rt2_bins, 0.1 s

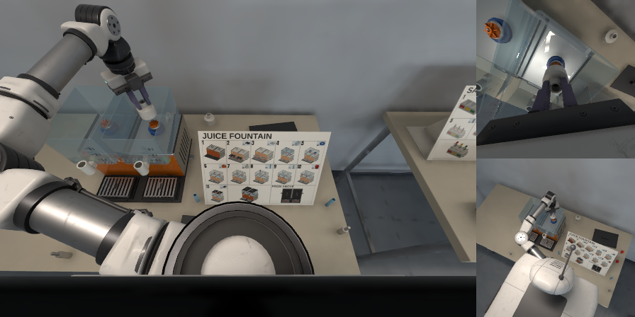R 710 304 307, 0 0 -100, 70 -71 0, 22. Base. Head 0 58. Camera 239 0 726, 53 0 -85, 0 -100 0

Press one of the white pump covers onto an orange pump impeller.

0 128 128 126 128 128 128 255 128 128 128 128 128
